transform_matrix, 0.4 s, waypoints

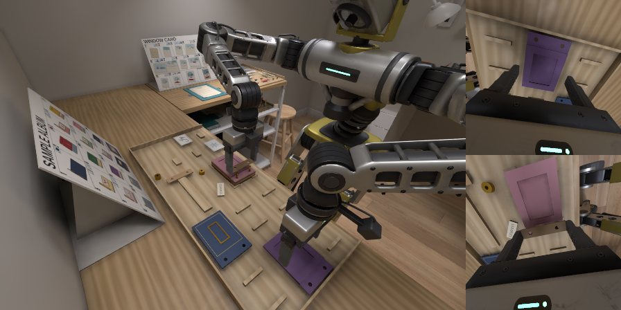R 395 -62 70, 0 0 -100, -100 -4 0, 84. L 460 215 62, 0 0 -100, 100 4 0, 90. Base. Camera 726 324 472, -49 -64 -59, -80 60 2
right matrix: 0.038 -0.999 0.002 0.395 -0.999 -0.038 0.000 -0.062 0.001 -0.002 -1.000 0.070; gripper: 0.084
left matrix: -0.036 0.999 -0.002 0.460 0.999 0.036 -0.001 0.215 -0.001 -0.002 -1.000 0.062; gripper: 0.090
base: 0.000 0.000 0.000

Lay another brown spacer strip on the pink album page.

right matrix: 0.037 -0.999 0.002 0.395 -0.999 -0.037 -0.001 -0.052 0.001 -0.002 -1.000 0.056; gripper: 0.081
left matrix: -0.035 0.999 -0.001 0.460 0.999 0.035 -0.002 0.215 -0.002 -0.001 -1.000 0.062
